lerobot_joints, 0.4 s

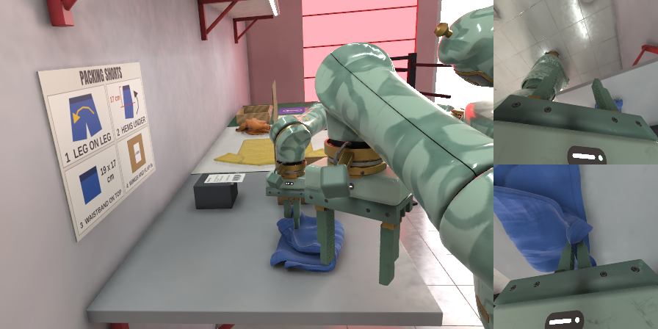R joints 117 32 -95 104 -117 105 -47, 535 -120 42, 1 1 -100, 100 -8 1, 7. L joints 132 62 -81 125 -116 138 -105, 419 266 181, 0 1 -100, 87 -50 -1, 66. Torso joints 146. Base. Camera 447 677 435, 22 -93 -29, -98 -21 -7
{"right_j1.pos": 117.4, "right_j2.pos": 32.4, "right_j3.pos": -95.4, "right_j4.pos": 103.9, "right_j5.pos": -116.8, "right_j6.pos": 105.2, "right_j7.pos": -47.5, "right_grip.pos": 7, "left_j1.pos": 131.6, "left_j2.pos": 62.4, "left_j3.pos": -80.5, "left_j4.pos": 124.9, "left_j5.pos": -115.8, "left_j6.pos": 137.8, "left_j7.pos": -104.8, "left_grip.pos": 60, "t1.pos": 146.0, "forward.pos": 0.0, "left.pos": 0.0, "turn_left.pos": 0.0}

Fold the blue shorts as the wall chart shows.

{"right_j1.pos": 117.2, "right_j2.pos": 32.0, "right_j3.pos": -95.6, "right_j4.pos": 102.7, "right_j5.pos": -116.8, "right_j6.pos": 104.9, "right_j7.pos": -48.1, "right_grip.pos": 5, "left_j1.pos": 131.6, "left_j2.pos": 62.4, "left_j3.pos": -80.5, "left_j4.pos": 124.9, "left_j5.pos": -115.8, "left_j6.pos": 137.8, "left_j7.pos": -104.9, "left_grip.pos": 60, "t1.pos": 146.0, "forward.pos": 0.0, "left.pos": -0.1, "turn_left.pos": 0.0}
